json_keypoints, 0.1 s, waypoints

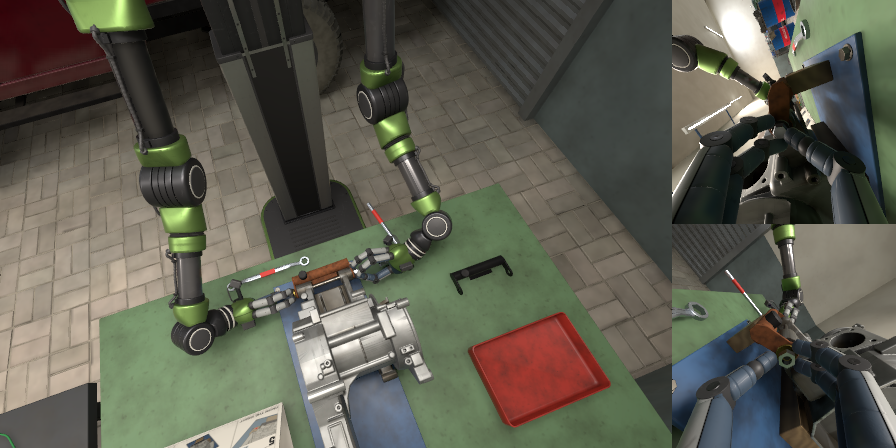R 473 -142 864, 0 100 0, 47 0 88, 16, tips 0 -16 144, 12 17 146, -12 17 146. L 479 48 865, 0 -100 0, 45 0 -89, 2, tips 0 9 142, 12 -19 148, -12 -2 143. Base. Camera 717 -54 1682, -43 10 -90, 33 94 -5
{"right": {"points": [473.4, -261.8, 864.1, 464.6, -141.8, 848.1, 481.8, -141.8, 880.3], "thumb": [0.0, -16.4, 144.5], "index": [11.5, 17.2, 145.7], "middle": [-11.5, 17.2, 146.0]}, "left": {"points": [478.7, 167.9, 865.2, 483.5, 47.9, 855.2, 473.7, 47.9, 875.0], "thumb": [0.0, 8.7, 142.3], "index": [11.5, -18.5, 148.1], "middle": [-11.5, -2.4, 142.5]}, "base": [0.0, 0.0, 0.000]}

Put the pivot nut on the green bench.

{"right": {"points": [473.7, -262.1, 864.9, 468.4, -142.1, 855.4, 478.7, -142.2, 874.8], "thumb": [0.0, -6.7, 141.0], "index": [11.5, 9.2, 143.6], "middle": [-11.5, 9.5, 143.1]}, "left": {"points": [475.4, 166.9, 865.0, 479.6, 46.9, 855.2, 470.6, 46.8, 873.1], "thumb": [0.0, -3.9, 135.4], "index": [11.5, 0.6, 141.0], "middle": [-11.5, -6.2, 144.5]}, "base": [0.2, 0.2, 0.000]}
